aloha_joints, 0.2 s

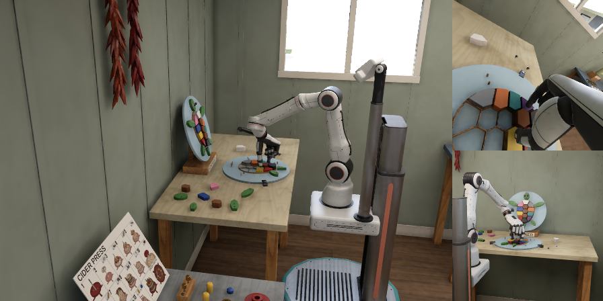R joints 14 6 115 -63 86 93, 452 -239 56, 0 0 -100, -44 -90 0, 37, tips 22 27 177, 22 107 178, 9 63 94, -14 60 83, -31 57 75. Torso joints 377. Base. Camera 212 2207 1032, 17 -92 -35, -98 -19 1
[0.252, 0.100, 2.011, -1.098, 1.499, 1.625, 0.27, 0.022, 0.027, 0.177, 0.022, 0.107, 0.178, 0.009, 0.063, 0.094, -0.014, 0.060, 0.083, -0.031, 0.057, 0.075, 0.377, 0.000, 0.000, 0.000]

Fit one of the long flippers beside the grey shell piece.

[0.229, 0.064, 2.010, -1.106, 1.522, 1.576, 0.31, 0.022, 0.022, 0.176, 0.022, 0.110, 0.178, 0.009, 0.063, 0.102, -0.015, 0.058, 0.091, -0.030, 0.055, 0.081, 0.377, 0.000, 0.000, 0.000]
